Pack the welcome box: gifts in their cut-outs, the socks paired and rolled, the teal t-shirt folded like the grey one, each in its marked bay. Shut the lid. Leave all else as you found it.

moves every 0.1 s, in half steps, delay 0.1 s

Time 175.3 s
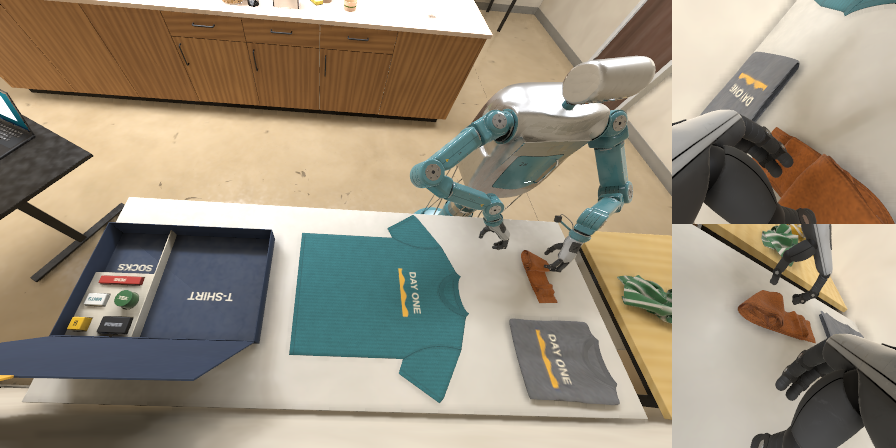C561 R674741366500600500580500440049t515515624i521579625m504578625e586674396 L734744347500600505530495595046t515484624i521423625m504423625e802704406

L506498523474508507500
L505500522474508507500
L505500522479506507500
L504500520481506506500
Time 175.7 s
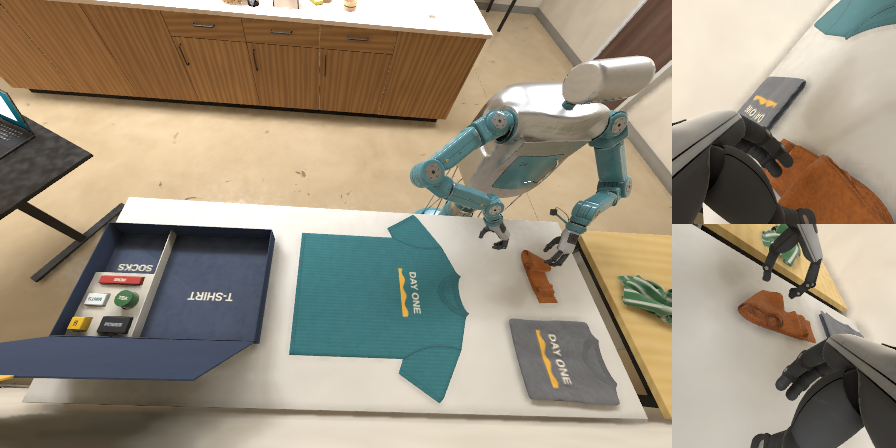C561 R674741366500600500580500440049t515515624i521579625m504578625e586674396 L735744351494599487534514593046t515484624i521423625m504423625e809706416

L503500513485504504500
L503500508490502502500
L500500504495502502500
hold
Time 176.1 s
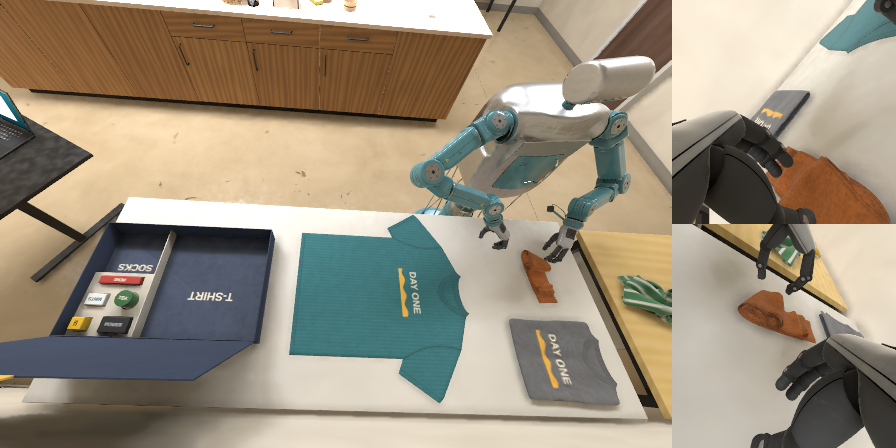C561 R674741366500600500580500440049t515515624i521579625m504578625e586674396 L736744353491597478536524590046t515484624i521423625m504423625e812707422

hold
L500508504497498501500
L500516509495496502500
L497524514492494503500
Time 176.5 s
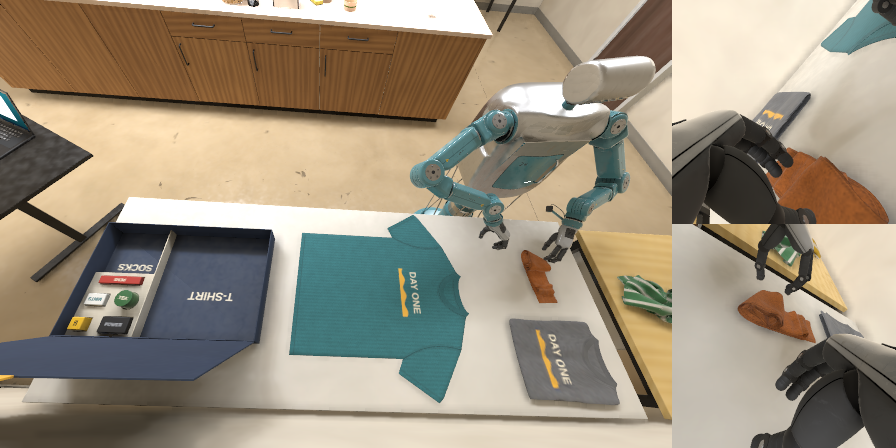C561 R674741366500600500580500440049t515515624i521579625m504578625e586674396 L736745354491597476535526590046t515484624i521423625m504423625e812708423

L496530518489494504500
L495536520489494504500e492520539
L496536518489494504500e489520535
L495534511492496503500e489518526
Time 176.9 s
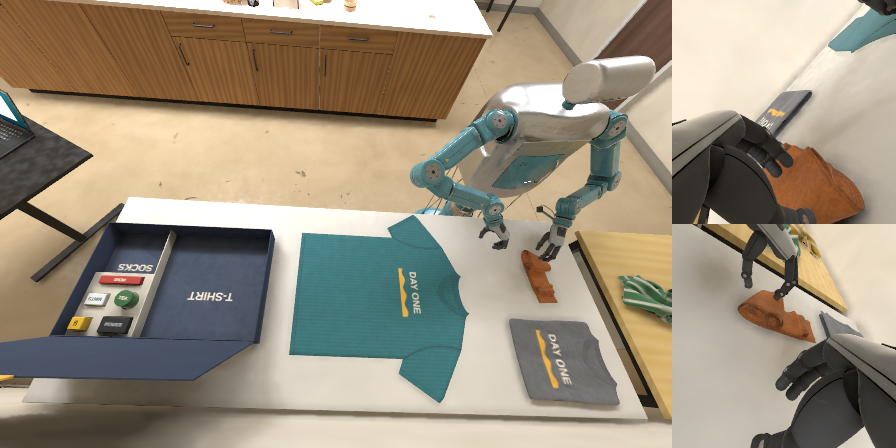C561 R674741366500600500580500440049t515515624i521579625m504578625e586674396 L735751357489594469531533589046t515484624i521423625m504423625e811712431

L496532504
L496524498
L499518497500498500500
L499514497
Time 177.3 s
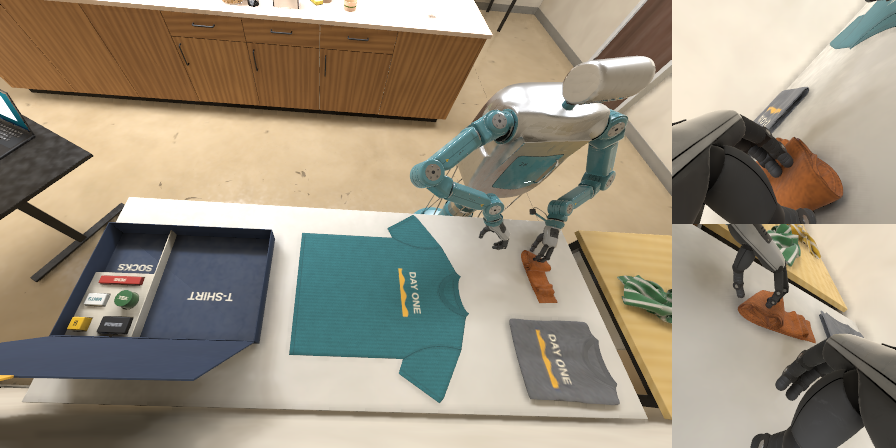C561 R674741366500600500580500440049t515515624i521579625m504578625e586674396 L734757357489593466529536589046t515484624i521423625m504423625e809715434

L499512497
L499508497
L499506497
hold
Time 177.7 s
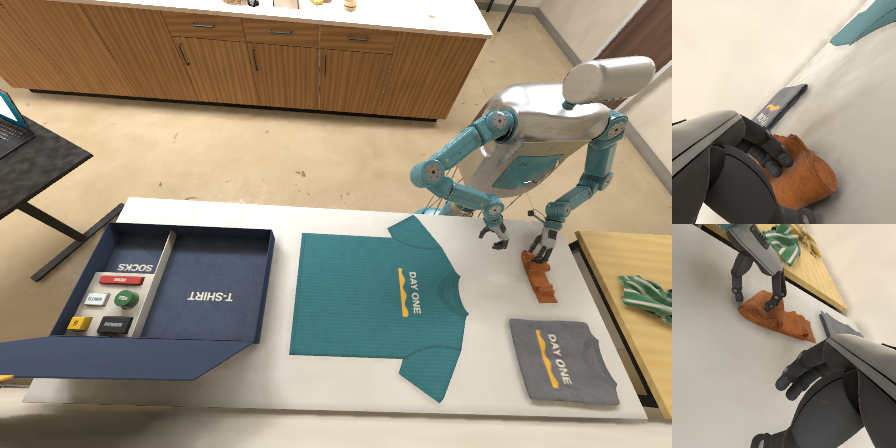C561 R674741366500600500580500440049t515515624i521579625m504578625e586674396 L734759357489593466528536589046t515484624i521423625m504423625e808716435

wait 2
Lt500495500i500504500m500505500
L499500497
L500498496i500504500m500505500
L498498495t500497500i500504500m500505500
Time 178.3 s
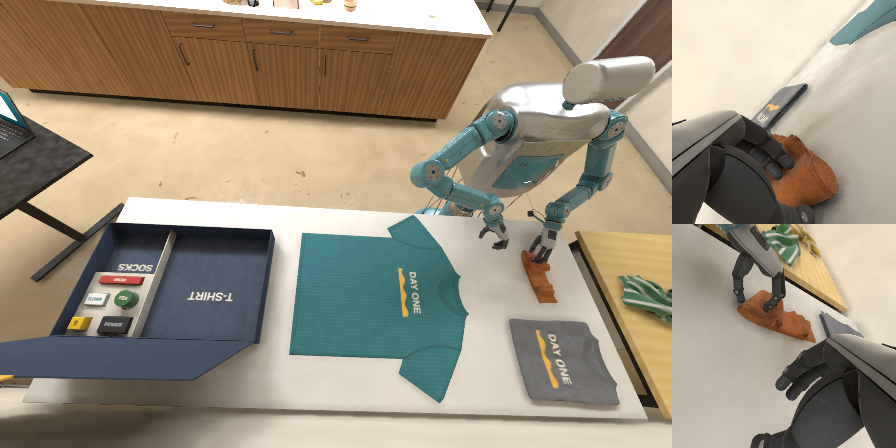C561 R674741366500600500580500440049t515515624i521579625m504578625e586674396 L734759356489593466528536589038t515480624i521427625m504427625e807716435

Lt500497500i500504500m500505500
L497498496t500497500i500504500m500505500
L498498495t500497500i500504500m500505500
Lt500497500i500504500m500505500
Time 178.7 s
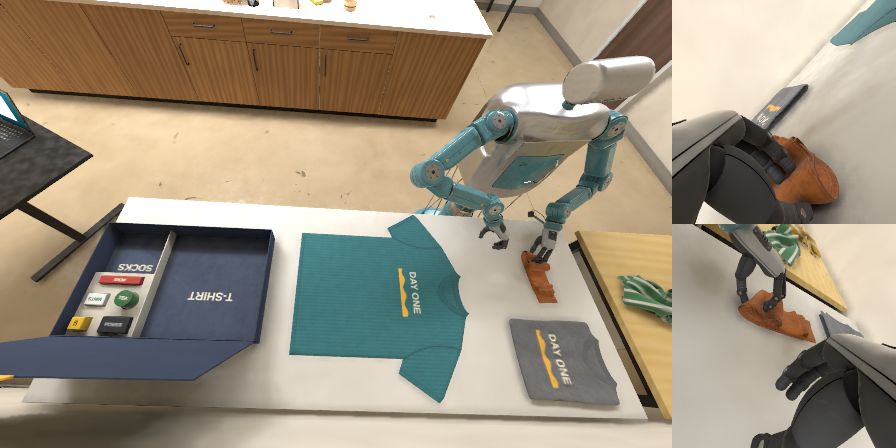C561 R674741366500600500580500440049t515515624i521579625m504578625e586674396 L733759356489593466528536589030t515477624i521431625m504432625e807716434

L500498496t500497500i500504500m500505500
L498498495t500497500i500504500m500505500
L498498495t500496500i500504500m500505500
L497498496i500504500m500506499
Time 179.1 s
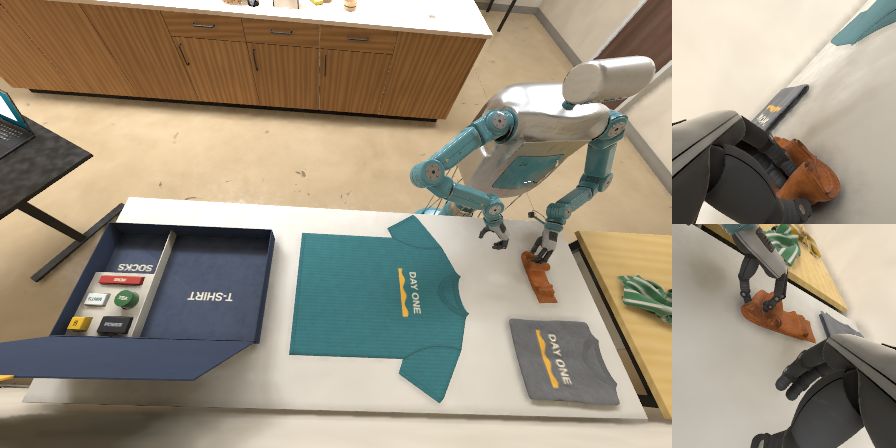C561 R674741366500600500580500440049t515515624i521579625m504578625e586674396 L733759355489593466528536589022t516474624i521436625m504438626e807716433

L499498497t499496500i500504500m500506499
L500498496t499496500i500504500m500506500
L498498495t500496500i500504500m500505500
Lt500495500i500504500m500505500
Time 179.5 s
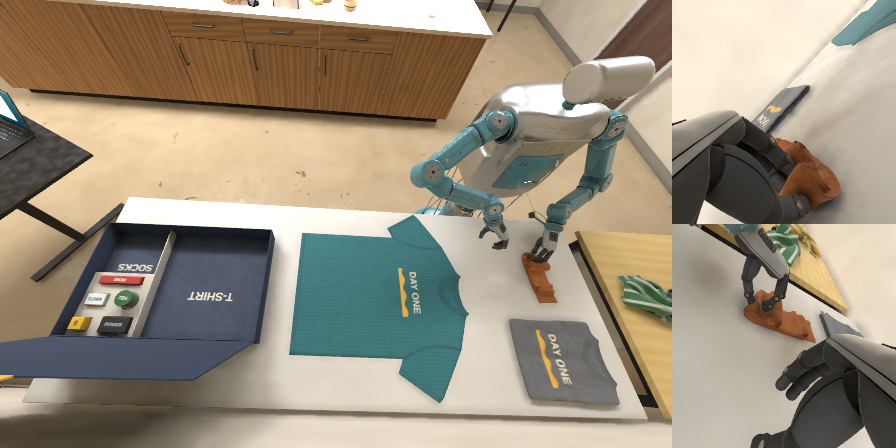C561 R674741366500600500580500440049t515515624i521579625m504578625e586674396 L733758354489593466528536589013t515471624i521441625m504444626e806716432

Lt500495500i500505500m500506499
Lt500494500i500505500m500506499
Lt500493500i500506500m500507499
Lt500497499i500506499m501507499
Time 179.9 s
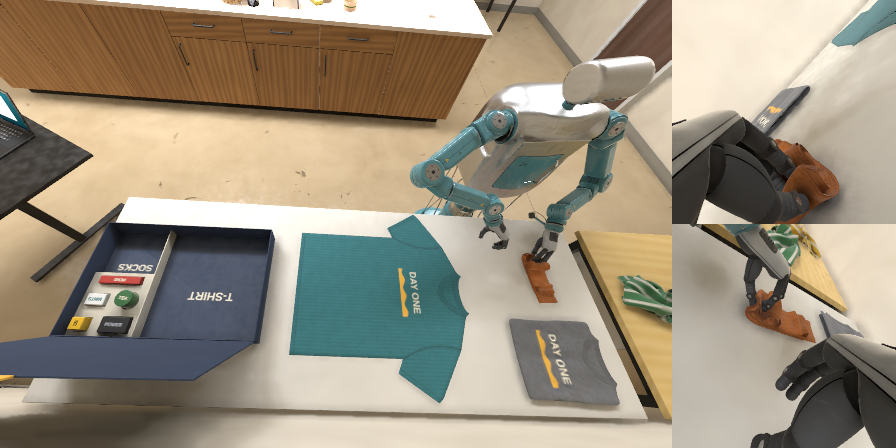C561 R674741366500600500580500440049t515515624i521579625m504578625e586674396 L733758353489593466528536589008t515469625i522444626m503447626e806716432

Li500507499m501503499
Lt500493499m501504498
Lt501482495i499508496m500507496
Lt502472491i498513494m501510495
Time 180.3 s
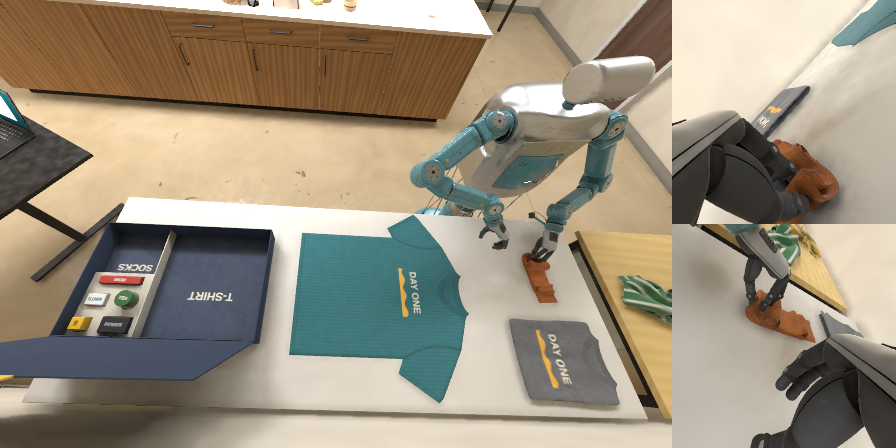C561 R674741366500600500580500440049t515515624i521579625m504578625e586674396 L733758353489593466528536589006t515470626i522448626m504448627e806716432

Lt503467487i497518491m501513493
Lt503467487
Lt503467487
hold
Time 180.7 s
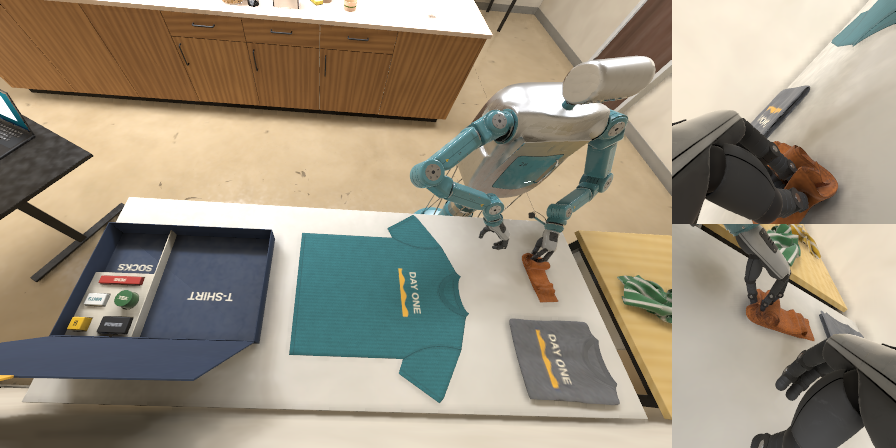C561 R674741366500600500580500440049t515515624i521579625m504578625e586674396 L733758354489593466528536589003t515467625i522449626m502450626e806716432

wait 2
L502500510502498501500
L502496523503496499500
L500494540504492500500
L500492549505488498500
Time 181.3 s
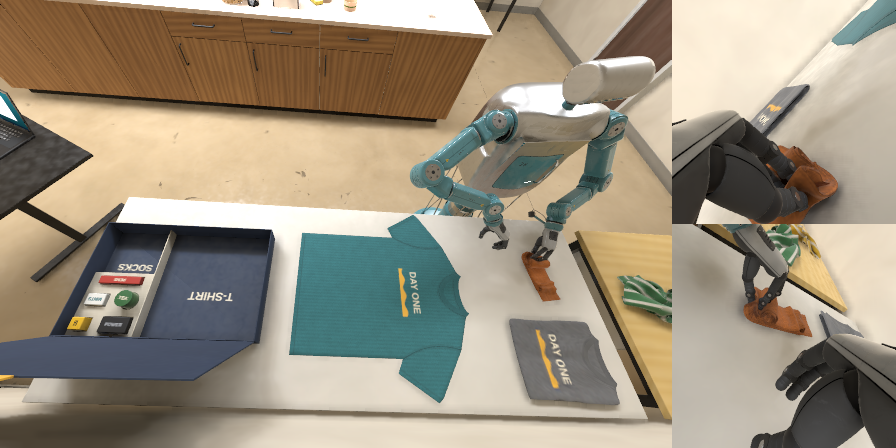C561 R674741366500600500580500440049t515515624i521579625m504578625e586674396 L733758356490594467527535590003t515467625i522448626m501450626e807716433

L501492547508488497500e498506521
L501490538510490498500e497504510
L501488521513492497500e494502495
L499486506517494497500
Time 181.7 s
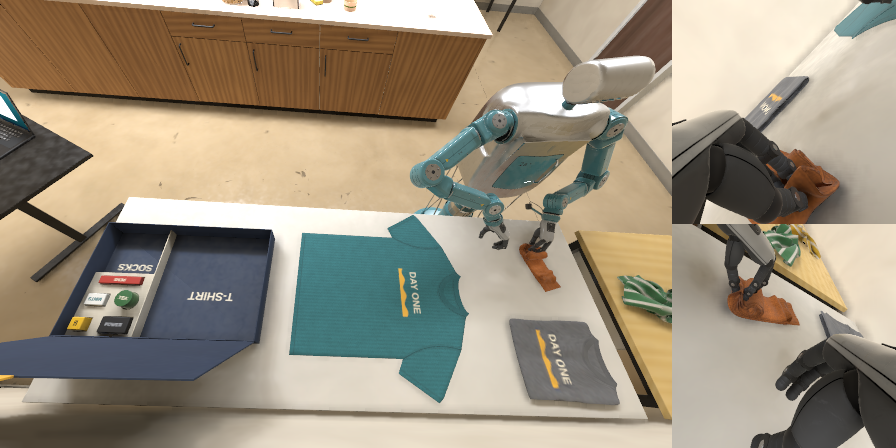C561 R674741366500600500580500440049t515515624i521579625m504578625e586674396 L733756366493596471520529593003t515467625i522448626m501450626e806718438

L498484495520494496500
L499484493520494496500
L497484492520494496500
L499484493520496496500
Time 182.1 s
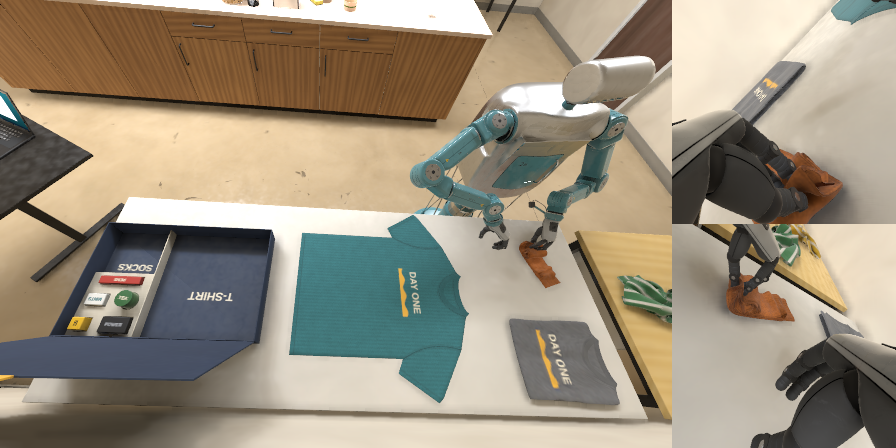C561 R674741366500600500580500440049t515515624i521579625m504578625e586674396 L733753366497599484516516597003t515467625i522448626m501450626e803718433

L499484493520496496500
L500484491520496496500
L499486488520496496500
L501488485520494496500
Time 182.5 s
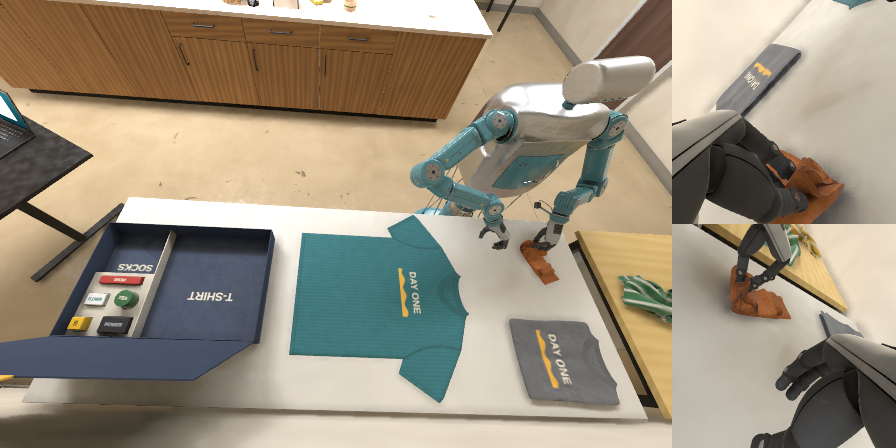C561 R674741366500600500580500440049t515515624i521579625m504578625e586674396 L733750365500600498514502599003t515467625i522449626m501450626e800718425

L500490482521494499500
L500490478521496499500
L499490475521496499500
L499490475519496498500
